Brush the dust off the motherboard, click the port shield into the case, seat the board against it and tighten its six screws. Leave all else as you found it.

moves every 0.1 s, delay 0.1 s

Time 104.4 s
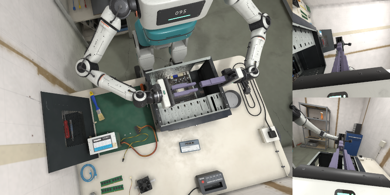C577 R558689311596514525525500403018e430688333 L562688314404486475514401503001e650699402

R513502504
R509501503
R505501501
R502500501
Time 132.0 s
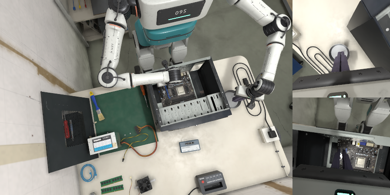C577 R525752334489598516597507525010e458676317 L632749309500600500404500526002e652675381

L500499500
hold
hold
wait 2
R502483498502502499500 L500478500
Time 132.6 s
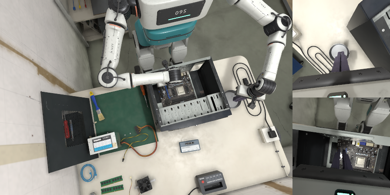C577 R525752334489598516597507525010e458676317 L632748309500600500404500526002e652675381

R504468496504504497508 L500456500
R506469495506508495500 L500447500
R507479496509512494500 L499450501
R508483495511513493500 L497454501501499502500
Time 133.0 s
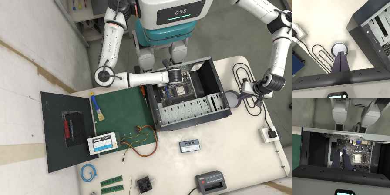C577 R527741332496597524599500517018e454672317 L632730309500600499404500526002e654667381

R508484495512513493500e486498503 L494461501501499505500
R509483494511513493500 L489472502501498509500
R509482494511513493500 L484483503501497513500
R509483495511513493500 L481490504500497516500
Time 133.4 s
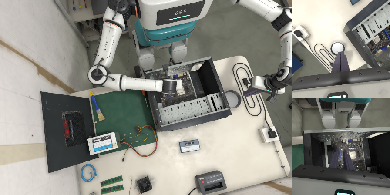C577 R530733330512591539599489496018e448672319 L628715309490599500403490524002e654664381

R509483494511513493500 L479493504500496517500
R509483494511513493500 L479494504500496517500
R509482493510513493500 L479494504501496518500
R508482493510513493500 L479493503501496518500
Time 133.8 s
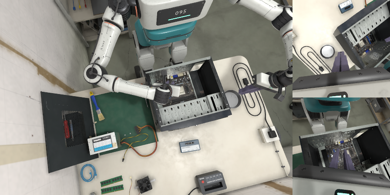C577 R534725327530581549594481473018e443674321 L619711311465594499408466519002e656667384

R508482493511513492500 L479492503500496517500e504505509
R509482493511513492500 L479492504500496517500
R509482493511513493500 L480492504500496518500
R509481492511513493500 L480492504500496518500
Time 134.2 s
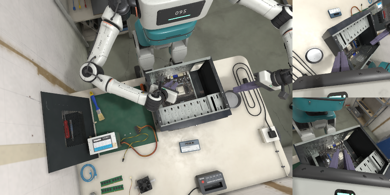C577 R538717324549569554585477452018e438676323 L609708313442581496419443513002e658670389

R509481491511513493500 L480491503500496518500
R508481492511513493500 L480491503500497518500
R508482492511513492500 L480491504500497517500
R508482491511513492500 L481490504500496517500
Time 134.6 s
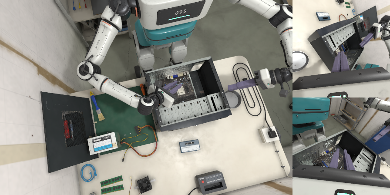C577 R542709320566553552571479432018e434678327 L601704314423563492437423509002e659675394

R508481491511513493500 L481490503500496518500
R508481491510513493500 L481490503500496518500
R508481490510513493500 L482490503501496517500
R508481489511513492500 L482490503501496517500
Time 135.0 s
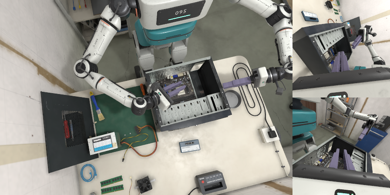C577 R546699316583536543551485415018e429680330 L591699316408538486461408505002e659680400

R507481490511513492500 L482490503500496518500
R507481489511513493500 L483490504500497518500
R508482490510512493500 L484489503500496518500
R516487494508510494500e498503503 L483490503500496517500
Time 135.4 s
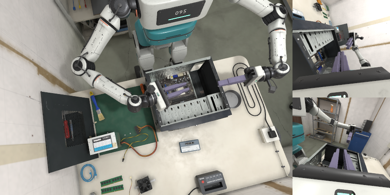C577 R549692312592521533535494406018e426683334 L585695317403516482484401503002e658686405

R523492499506508495500 L483490503500496517500
R520496502504504497500 L481490501500497516500
R511500502 L477491499500497514500
L466491495500498508500
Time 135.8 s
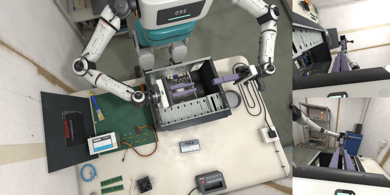C577 R557689311596514526526500403018e428684333 L575690317404489476510401503002e655694407

R501501500 L460493492500499503500
L470495493
L486498496
L495500499
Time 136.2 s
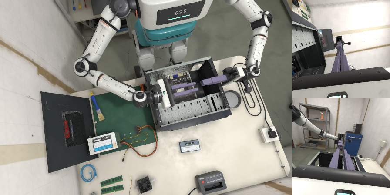C577 R557689311596514525526500403018e428684333 L563688315404486475513401504002e651698403

hold
hold
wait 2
R504500501
R508499502
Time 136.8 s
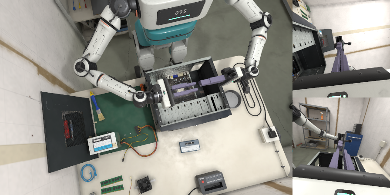C577 R558689311596514525526500403018e429685332 L562688315404486475513401504002e651698403

R510499503
R510499503
R507499502
hold
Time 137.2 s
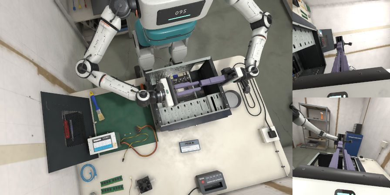C577 R562689313596514526526500403018e431685331 L562688315404486475513401504002e651698403

hold
hold
R501500500
hold
hold
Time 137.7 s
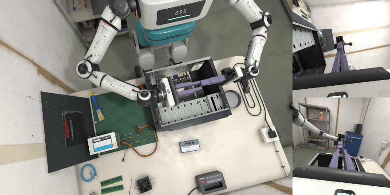C577 R562689313596514525526500403018e431685331 L562688315404486475513401504002e651698403

hold
hold
R500500500500500500496
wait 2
R500501501500500500496
hold
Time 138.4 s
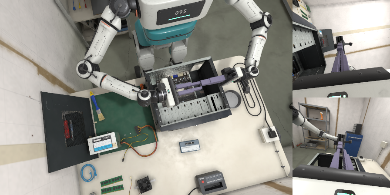C577 R562689313596514525526500403009e431685331 L562688315404486475513401504002e651698403

R500500500500500500497
hold
hold
hold
hold
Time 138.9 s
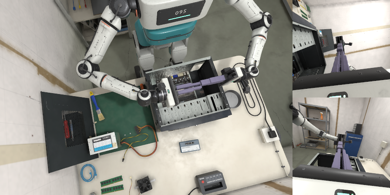C577 R562689313596514525526500403007e431685331 L562688315404486475513401504002e651698403

L500500500500500500511
hold
hold
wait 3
L509501502
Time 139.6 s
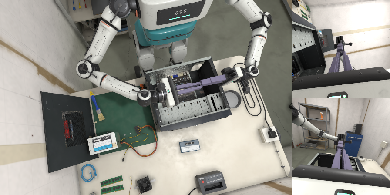C577 R562689313596514525526500403007e431685331 L562688315404486475513401504013e651698403

L525503506e509492511
R498500500 L528504507
R495499499 L517503505
R493499498 L506501502
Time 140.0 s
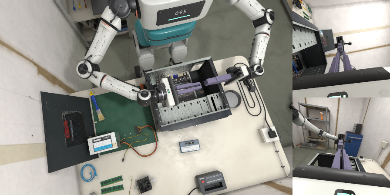C577 R561689313596514525526500403007e431685331 L571689317404486475513401504013e654695407

R494499498
R496499498
hold
hold
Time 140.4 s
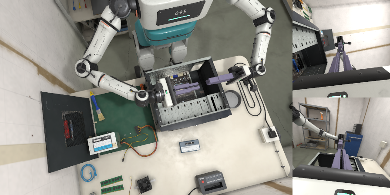C577 R559688312596514525526500403007e430685332 L572689317404486475513401504013e654695407

hold
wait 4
R502507506495495503500 L510505501501501493500
R504513511490490506500 L519511501503501485500
R505516512488488507500 L524513502503501481500
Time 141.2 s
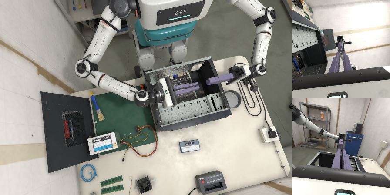C577 R560690314594518530531496405007e432684330 L574691317403494476506400502013e657690407

R505516513488487507500 L523513502503501481500
R504515512488487507500 L523513502503502482500
R504516512489487508500 L524513502503502482500
R504516511489487508500e519488487 L524513502503501481500
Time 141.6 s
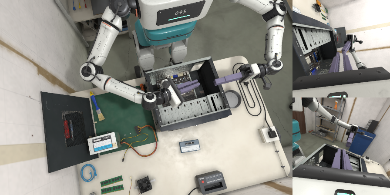C577 R562697319584534542550484415007e440681324 L585696318405522478478402498013e661681407

R504516511488487507500e519488488 L524512502503501481500
R504515511488488507500 L525512502503502482500
R504516511489488507500 L526512502503502482500
R503516510488487507500 L525512502503501482500
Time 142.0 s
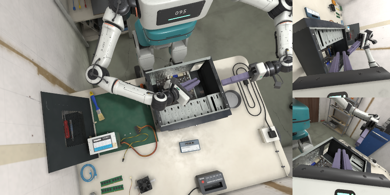C577 R564704324571550550567476430007e449676319 L596702319414548482452413494013e662675406

R503516510488487507500 L525511502503501481500
R503515510488488507500 L526511503503501481500
R503515510489488507500 L526511502503501482500
R503515509489487507500 L526511502504502482500
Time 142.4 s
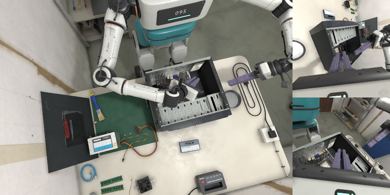C577 R565711329555566552581473449007e458672316 L607707320431571485429430491013e663670403

R503515509488487507500 L527511502503502482500
R503515509488488507500 L527511502503501481500
R503515509488488507500 L526510503503501481500
R503515508488487507500 L527509503503502482500
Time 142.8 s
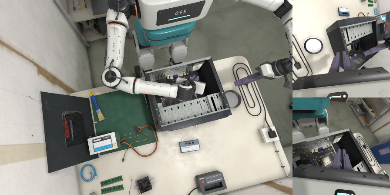C577 R566718333537579548592475470007e469668314 L619711321453588491413452490013e662668400

R503514508489487507500 L528509502503502482500
R504514508489487507500 L528509502503501482500
R504514507488488507500 L527509502503501482500
R503514507488488507500 L526511502503501482500
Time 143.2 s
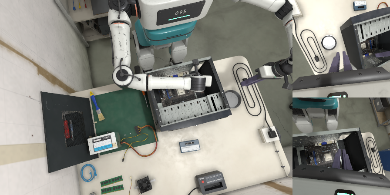C577 R568724336519590539598482494007e482664314 L631716323478598496403478490013e661666396

R503513507488487506500 L523515502503501484500
R503514507489487506500 L516526502502501489500
R504514507489488507500 L509538501501501494500
R503519507490490506500 L504547500500501497500
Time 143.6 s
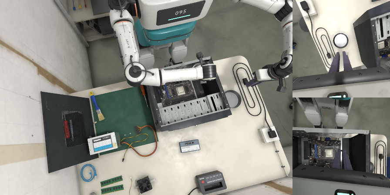C577 R569731339504597525599492515007e494661317 L640725323498600500400498491013e661668395

R502526508492492504500 L501551500
R501538510496495502500 L500553500e498513502
R500544511 L500554500
R499533507 L500553500
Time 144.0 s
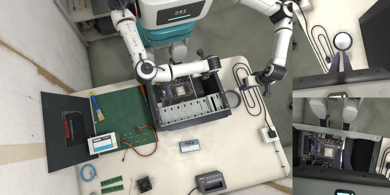C577 R570747344496599515597500526007e500666320 L641751323500600501400500492013e659675395

R500516503 L499550500
R500505501 L500534500
L500516500
hold
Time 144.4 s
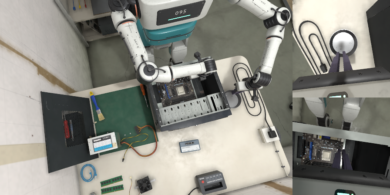C577 R570751345496599515597500525007e500669320 L640766323500600500400500492013e657680394

hold
hold
hold
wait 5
R500510504 L501508494
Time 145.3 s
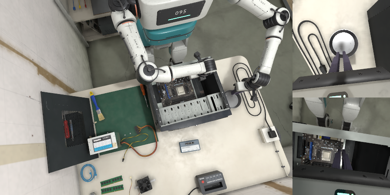C577 R570751345496599515597500525007e500669320 L640766323500600500400500492013e657680394

R499520508 L501514488
R499523509 L500514490
R499519507 L500510496
R500516506 L500506500
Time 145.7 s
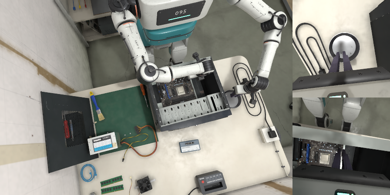C577 R569759348496599515597500525007e501673321 L641771320500600500400500492013e655683391

R500515504 L500503500
R500513504
R500509503
R500505501
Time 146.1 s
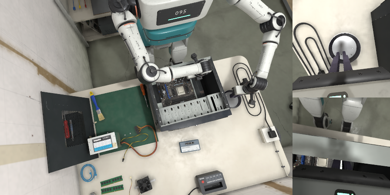C577 R570765350496599515597500525007e502677323 L641772320500600500400500492013e655683391

R500503500
hold
hold
L500500500500500500487
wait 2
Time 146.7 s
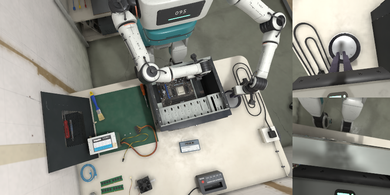C577 R570766350496599515597500525007e502677323 L641772320500600500400500492013e655683391

hold
hold
hold
hold
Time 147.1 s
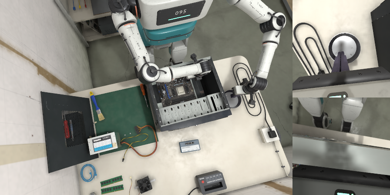C577 R570766350496599515597500525007e502677323 L641772320500600500400500492001e655683391

hold
R499500501 L500501500
R499500501500501500500 L500502500
L500502500
L500503500
hold
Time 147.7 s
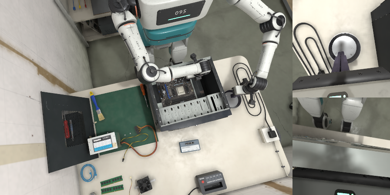C577 R569766350497599515597500525007e502677323 L641772320500600500400500492001e654683391

hold
R501500500500499501500
hold
R501500499500499500500
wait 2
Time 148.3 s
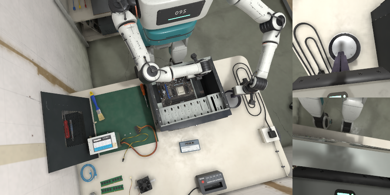C577 R569766350496599515597500526007e503677323 L641772320500600500400500492001e654683391

R500500500
hold
hold
R500501500
hold
hold
hold
hold
R500501499
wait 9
R500501500500501500503
hold
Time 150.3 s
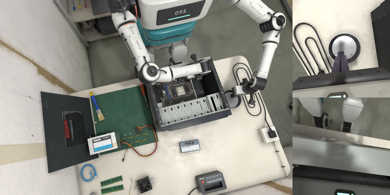C577 R569766350496599515597500525007e502677323 L641772320500600500400500492001e654683391

R500496498 L500496500
R500486495 L500485500
R501474492e499483495 L500475500
R501466489e498477494 L500472500
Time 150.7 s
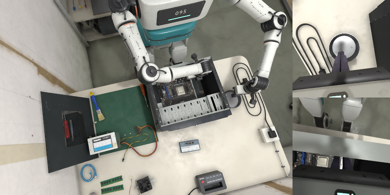C577 R570758347496599515597500525010e502673321 L641765320500600500400500492001e656681392

R501470490 L500473500
R501482494 L500473500
R500493497 L500473500
R500498498 L500473500
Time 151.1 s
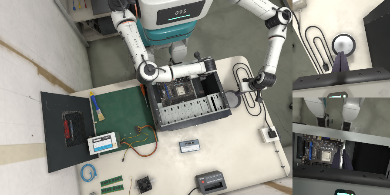C577 R570751345496599515597500525010e501668320 L641754320500600500400500492001e658676393

L500479500
L501488500
L500496500
L500499500
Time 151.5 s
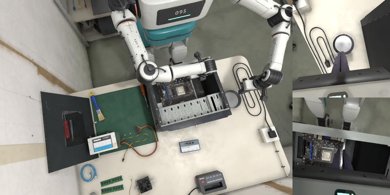C577 R570751344496599515597500525010e501668320 L641748320500600500400500492001e658674393

hold
hold
R501478496 L500477500
R501457491 L500454500
R499456490502502499500 L500445500
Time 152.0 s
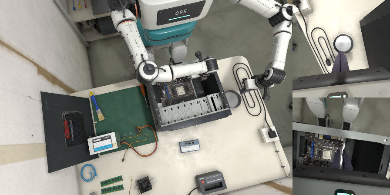C577 R570741342496599515597500525010e500663319 L641738320500600500400500492001e659671393

R497465491505505498508 L499448500
R495475491508508496500 L496454499500499503500
R494483492510511494500 L491462500500499506500
R494487493512513493500 L485474500499499510500
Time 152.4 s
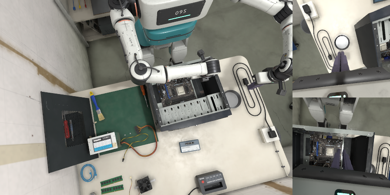C577 R568730339505597525599492513010e490660316 L639718320496600499400496491001e660665392

R494487493512513493500 L479484499498499514500
R494487492511512494500 L477491499498499517500
R493487492511512494500 L475493498497499519500
R494486492512512493500 L474493498497499519500
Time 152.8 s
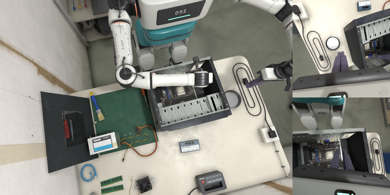C577 R566724335521590539598481492018e477664314 L629712319472596495405471490001e661666395

R494486492512512493500 L474492499497498518500
R494486492511512494500 L474492499497498518500
R494486492511513494500 L475492499497499519500
R494486491511513493500 L476491498497499519500
